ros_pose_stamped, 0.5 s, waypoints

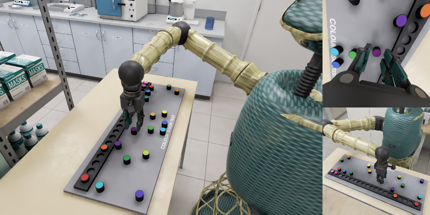R 593 77 927, 0 0 -100, 100 7 0, 36. Camera 315 646 1486, 22 -77 -60, -95 -31 4
pose: {position: {x: 0.5925, y: 0.0769, z: 0.9273}, orientation: {x: 0.683, y: 0.731, z: -0.001, w: 0.001}}
gripper: {position: 0.0357}

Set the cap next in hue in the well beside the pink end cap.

pose: {position: {x: 0.5945, y: 0.0771, z: 0.9082}, orientation: {x: 0.683, y: 0.731, z: 0.001, w: 0.000}}
